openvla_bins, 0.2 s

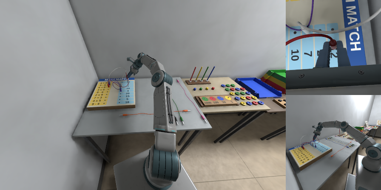R -142 -173 898, -63 59 50, -8 -69 72, 13. Base. Head -23 43. Camera 587, 0 -73 -68

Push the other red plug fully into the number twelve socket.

105 130 127 127 128 131 0 128 128 128 128 128
